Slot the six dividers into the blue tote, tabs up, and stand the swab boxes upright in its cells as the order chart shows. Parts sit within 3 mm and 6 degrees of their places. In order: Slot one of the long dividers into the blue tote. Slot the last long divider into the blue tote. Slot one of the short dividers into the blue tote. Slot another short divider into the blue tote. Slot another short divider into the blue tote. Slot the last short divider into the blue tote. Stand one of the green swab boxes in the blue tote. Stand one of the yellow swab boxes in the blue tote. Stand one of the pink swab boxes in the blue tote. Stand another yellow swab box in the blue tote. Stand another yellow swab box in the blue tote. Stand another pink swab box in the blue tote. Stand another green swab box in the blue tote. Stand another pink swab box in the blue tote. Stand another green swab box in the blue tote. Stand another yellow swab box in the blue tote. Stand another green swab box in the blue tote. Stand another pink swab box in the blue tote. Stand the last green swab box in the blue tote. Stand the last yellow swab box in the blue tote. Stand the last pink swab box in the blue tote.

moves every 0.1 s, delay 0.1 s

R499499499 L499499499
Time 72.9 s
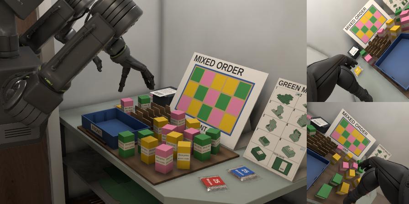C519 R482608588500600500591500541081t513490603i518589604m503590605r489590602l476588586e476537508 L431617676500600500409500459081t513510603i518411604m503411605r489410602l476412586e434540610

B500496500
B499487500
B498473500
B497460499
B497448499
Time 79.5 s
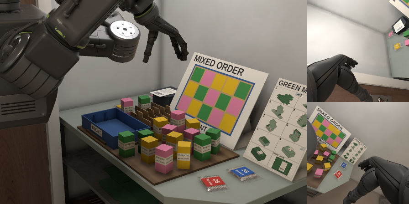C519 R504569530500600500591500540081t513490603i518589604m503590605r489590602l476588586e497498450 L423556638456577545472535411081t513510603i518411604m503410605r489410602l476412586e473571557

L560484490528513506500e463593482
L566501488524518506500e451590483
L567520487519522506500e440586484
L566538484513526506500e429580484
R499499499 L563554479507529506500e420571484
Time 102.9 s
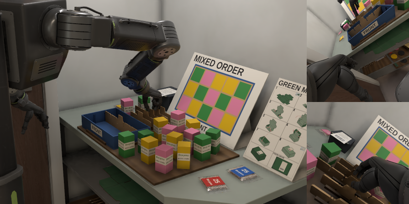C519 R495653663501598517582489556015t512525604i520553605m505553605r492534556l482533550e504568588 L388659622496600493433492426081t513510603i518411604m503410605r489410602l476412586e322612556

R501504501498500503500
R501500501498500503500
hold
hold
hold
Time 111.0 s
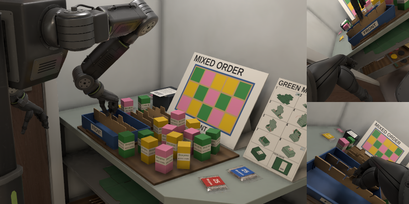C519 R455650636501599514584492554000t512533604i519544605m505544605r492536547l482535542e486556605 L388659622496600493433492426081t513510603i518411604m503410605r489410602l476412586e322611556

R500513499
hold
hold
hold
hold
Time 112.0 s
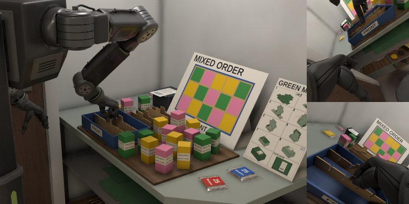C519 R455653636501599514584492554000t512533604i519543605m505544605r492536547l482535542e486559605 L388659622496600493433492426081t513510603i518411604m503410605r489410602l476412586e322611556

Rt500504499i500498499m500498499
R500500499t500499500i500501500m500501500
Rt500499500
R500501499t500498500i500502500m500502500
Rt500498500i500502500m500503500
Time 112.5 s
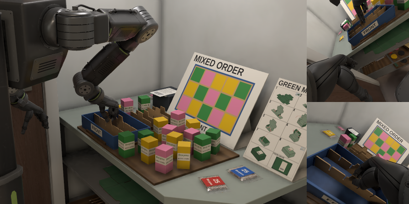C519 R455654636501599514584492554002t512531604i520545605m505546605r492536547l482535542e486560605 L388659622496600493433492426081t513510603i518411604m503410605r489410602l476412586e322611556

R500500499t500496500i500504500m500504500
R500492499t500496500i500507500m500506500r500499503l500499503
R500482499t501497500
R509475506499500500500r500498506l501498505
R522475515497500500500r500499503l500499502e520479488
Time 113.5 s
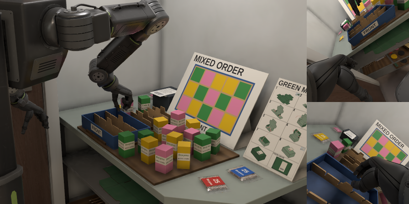C519 R471645647500600508583495555014t513526604i520553605m505552605r492534554l482532549e497551597 L388659622496600493433492426081t513510603i518411604m503410605r489410602l476412586e322611556

R553498536497499500500l500501501e521522480
R554499536497499500500e515523484
R554499535497500500500e509523489
R553501534497500500500
R549504532497500500500
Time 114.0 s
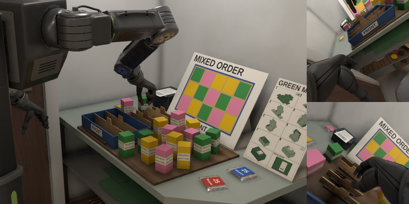C519 R496645664499600502583500556014t513526604i520553605m505552605r492534555l482533550e503560591 L388659622496600493433492426081t513510603i518411604m503410605r489410602l476412586e322612556

R538510526498499499500
R524516517
R511516507500500499500
hold
hold
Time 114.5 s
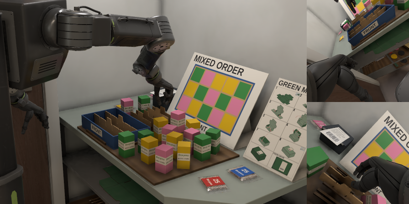C519 R506649671500600500583501556014t513526604i520553605m505552605r492534555l482533550e499566594 L388659622496600493433492426081t513510603i518411604m503410605r489410602l476412586e322612555

R499501499
R499500499500500500500
hold
hold
R499503500
R499507500
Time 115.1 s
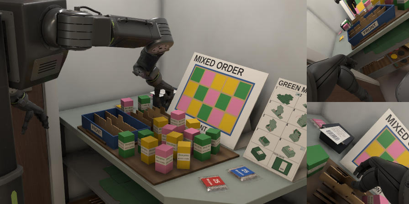C519 R506650671500600500583500556014t513526604i520553605m505552605r492534555l482533550e499566594 L388659622496600493433492426081t513510603i518411604m503410605r489410602l476412586e322612555

R499511501
R499511501
R499507501500499500500
hold
hold
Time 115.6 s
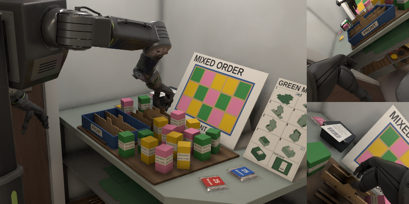C519 R506654671500600500582501557014t513526604i520553605m505552605r492534555l482533550e497569595 L388659622496600493433492426081t513510603i518411604m503410605r489410602l476412586e322612555

hold
hold
hold
Ri500499500m500499500
Rt500504500i500495500m500496500
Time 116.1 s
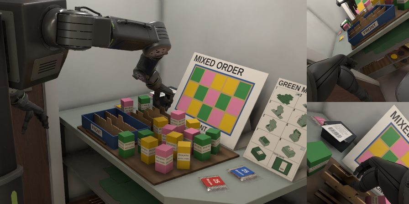C519 R506654671500600500582501557014t513526604i520553605m505552605r492534555l482533550e497569595 L388659622496600493433492426081t513510603i518411604m503410605r489410602l476412586e322612555

hold
Rt500504500i500495500m500495500
R499500499t500504500i500495500m500495500
Rt500504500i500495500m500495500
Rt500504500i500495500m500495500
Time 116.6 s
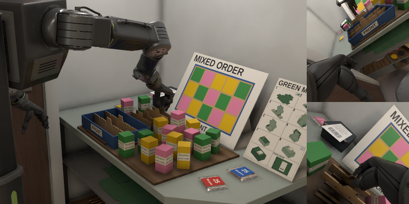C519 R506654671500600500582501557002t513531604i520546606m505546605r492534555l482533550e497569595 L388659622496600493433492426081t513510603i518411604m503410605r489410602l476412586e322612555

Rt500501500i500498500m500499500
R500499499t501505498i499497499m500499499r500500499
Rt501510496i499496497m500497497r500500497l500500498
Rt502514495i499496498m499495497
R500495499t501512495l501500498
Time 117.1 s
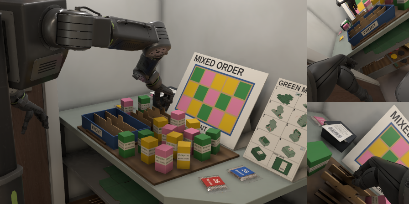C519 R506654671500600500582501557000t513533604i520544606m505544604r492534553l482533549e497569595 L388659622496600493433492426081t513510603i518411604m503410605r489410602l476412586e322612556

R500488499t501512496i498494498r500500498l501500498
R500474499i498493497m500494498r500500498e507481498
R499460499r500500498l500500498e511472495
R499453499501497499500e513468494
R499453499501492499500r500500498l500500498e515468489
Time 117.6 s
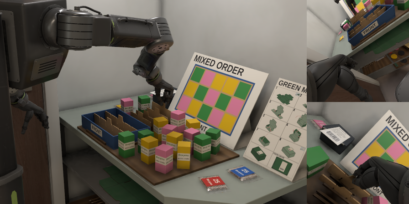C519 R506643671500600500582500557000t512533604i520543605m505544605r492534551l483533546e501561593 L388659622496600493433492426081t513510603i518411604m503410605r489410602l476412586e322611555

R497459498501486500500
R495465497501481501500
R488474495501477501500r499501498l500501499
R481483493501476501500
R473491491501476501500
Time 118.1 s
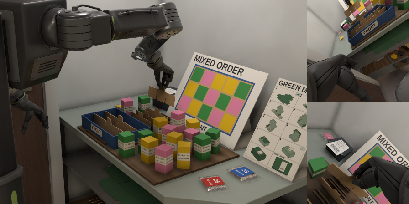C519 R504630671500600502567499574000t512533604i520543605m505544605r492535548l482534544e507552586 L388659622496600493433492426081t513510603i518411604m503410605r489410602l476412586e322611556

R468496490501476501500
R466499489501476501500i499494498r500501499l500501499e505494493
R464500489501476501500
R464500489501476501500
R464500488501476501500
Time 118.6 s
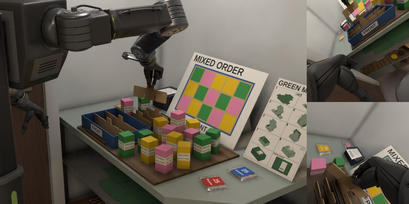C519 R489629666498600503534498594000t513533604i520543606m505544605r491536547l482535543e510550582 L388659622496600493433492426081t513510603i518411604m503410605r489410602l476412586e322612556

R465500489501476501500
R465500489501475501500
R465500489501475501500
R464500488501476501500e497494504
R464500488501476501500
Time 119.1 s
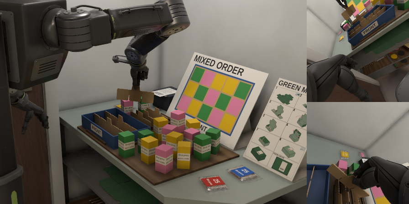C519 R476629663497600503503497600000t513533604i520543606m505544605r491536547l482535543e510548582 L388659622496600493433492426081t513510603i518411604m503410605r489410602l476412586e322612556

R464501488501476501500
R464501489501476501500
R465500489501476501500e493495509
R465500489501476501500e492495510
R465501488500476501500e490494512
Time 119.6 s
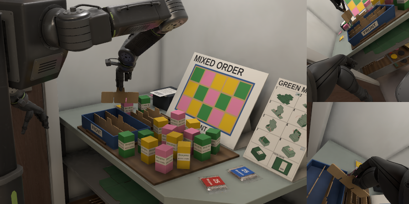C519 R462630658495600503469495595000t513533604i520543606m505544605r491536547l482535543e508546585 L388659622496600493433492426081t513510603i518411604m503410605r489410602l476412586e322612556

R468505489501478501500e490497512
R472511491501481501500e490504513
R481519494501487500500e494514509
R489525496
R496522498500498500500
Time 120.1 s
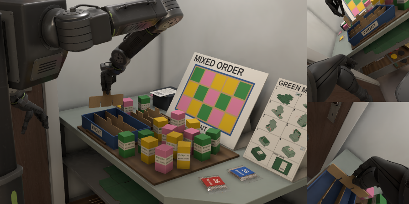C519 R450635655493600503444494582000t513533604i520543606m505544605r491536547l482535543e505549589 L388659622496600493433492426081t513510603i518411604m503410605r489410602l476412586e322612556

R499514498
hold
hold
hold
R498500500501500498500
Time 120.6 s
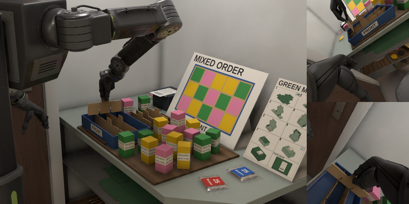C519 R450639655493600502444494582000t513533604i520543606m505544605r491536547l482535543e505552589 L388659622496600493433492426081t513510603i518411604m503410605r489410602l476412586e322612556

R498501501503501497500
R498503501503501497500
R500504500
R500505499
R500505499
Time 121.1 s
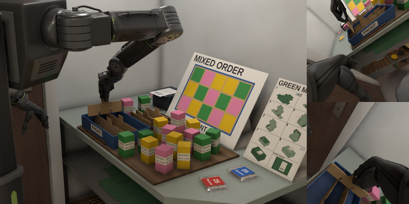C519 R450640655496600505444494583000t513533604i520543606m505544605r491536547l482535543e506557588 L388659622496600493433492426081t513510603i518411604m503410605r489410602l476412586e322612556

R499505499
hold
R500501500t502512496i498493497m499494496
R501500501
R501500500501500499500
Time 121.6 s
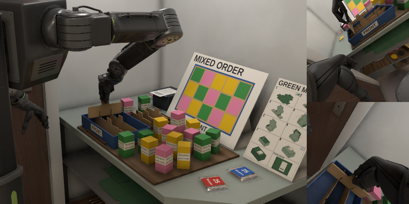C519 R450642655496600505444493583000t513533604i520543605m504543605r491536547l482535543e506558588 L388659622496600493433492426081t513510603i518411604m503410605r489410602l476412586e322612556

R500500499
R498501498502500497500
R497502497503500496500
R497504497
R499505498
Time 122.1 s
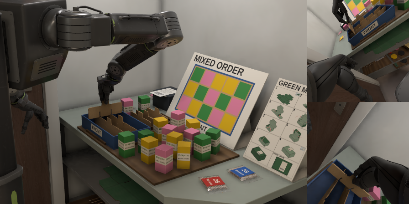C519 R449643655500600508444493583000t513533604i520543605m504543605r491536547l482535543e507561586 L388659622496600493433492426081t513510603i518411604m503410605r489410602l476412586e322612556

R499506499
R499506499
R499505499
hold
hold
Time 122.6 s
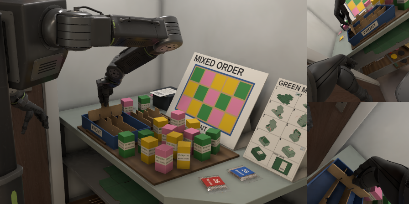C519 R449645655500600508444493582000t513533604i520543605m504543605r491536547l482535543e506564586 L388659622496600493433492426081t513510603i518411604m503410605r489410602l476412586e322612556

hold
hold
hold
hold
hold
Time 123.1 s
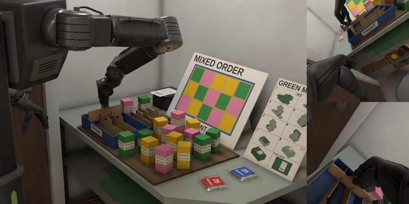C519 R449645655500600508444493583000t513533604i520543605m504543605r491536547l482535543e506564586 L388659622496600493433492426081t513510603i518411604m503410605r489410602l476412586e322612556

hold
R500502500499500500500
R500504500497500500500
R499506500
R499506500
R499507500
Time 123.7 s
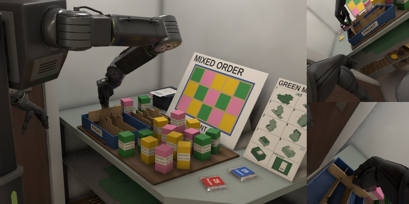C519 R449647655500600505444495583000t513533604i520543605m504543605r491536547l482535543e505563588 L388659622496600493433492426081t513510603i518411604m503410605r489410602l476412586e322612556

R500507499
R500509499
R500511499
R500513499
R499513499
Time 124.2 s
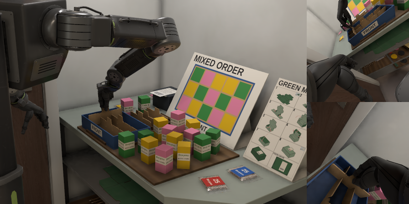C519 R449651655500600505444496583000t513533604i520543605m504543605r491536547l482535543e504567588 L388659622496600493433492426081t513510603i518411604m503410605r489410602l476412586e322612556

R499509499
hold
hold
hold
Rt501512496i498493497m501495498
Rt501510496i498494497m501496498
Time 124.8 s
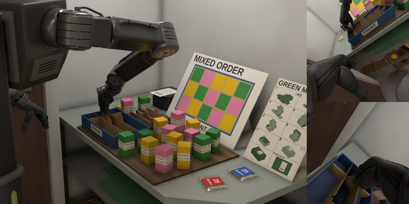C519 R449653655500600505444495583000t513533604i520543605m505543605r491536547l482535543e504569588 L388659622496600493433492426081t513510603i518411604m503410605r489410602l476412586e322612556

Rt500504499i499497499m500498499
R500501499t500499500i500501500m499500500
Rt500499500m499501500
Rt500498500i500502500m499502500
Rt500498500i500503500m500503500
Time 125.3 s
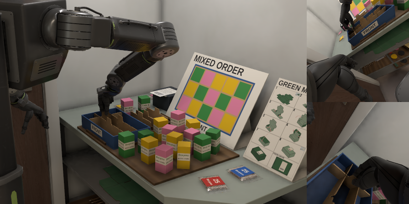C519 R449654655500600505444496583002t512530605i520545605m504545605r491536547l482535543e504569588 L388659622496600493433492426081t513510603i518411604m503410605r489410602l476412586e322612556

R500499500t500496500i500505500m499505500
R499491500500502500500t500496500i500507500m500506500r500498502l500500502
R500482499500505500500m501505500r500498505l500499503
R502476500500511500500r500499504l501498505
R506477500500517500500l500499503
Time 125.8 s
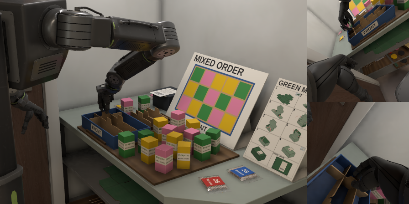C519 R449649655500600505448496585013t512526604i520552605m505552605r492534551l482534546e505568586 L388659622496600493433492426081t513510603i518411604m503410605r489410602l476412586e322612556

R513483502500521501500m500501500r500500502l500500502
R521489504500523501500l500500501
R526494506499524501500r500500502l500500501e506508488
R528497506499524500500r500500502l500500501e504506491
R529499506499524500500e502506494
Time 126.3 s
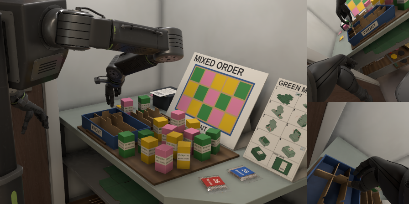C519 R459645657501600504481496598014t512526604i520552605m505553605r492534554l481534549e508571581 L388659622496600493433492426081t513510603i518411604m503410605r489410602l476412586e322612556

R529499506500524500500r500500502l501500501
R530499506500524500500
R530499507500524500500
R530499507499524500500l500499501
R529499507499523500500
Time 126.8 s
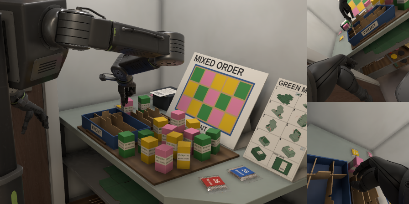C519 R471645660501600502516497599014t512526604i520552605m505553605r492534556l482533550e509574578 L388659622496600493433492426081t513510603i518411604m503410605r489410602l476412586e322612556

R529499506500523500500
R529499506500524500500e498502502
R530500506500524500500e497501504
R529499506499524500500
R530499507499524500500
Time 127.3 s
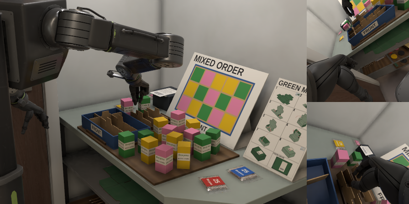C519 R484645663501600501548499588014t512526605i520552605m505553605r492534556l482532550e508575579 L388659622496600493433492426081t513510603i518411604m503410605r489410602l476412586e322612556

R529499506499524500500
R529499507500524500500
R529499506500524500500
R528501506500523500500
R525504505500523500500
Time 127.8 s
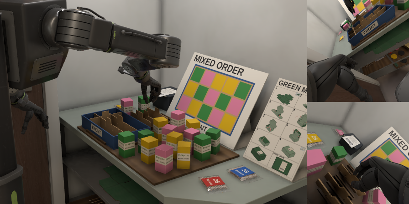C519 R496645666500600500575500566014t512526605i520552605m505553605r492534556l482532550e506577582 L388659622496600493433492426081t513510603i518411604m503410605r489410602l476412586e322612556

R519510504500517500500
R513516502e491506508
R507515501
hold
R500503500500500500500
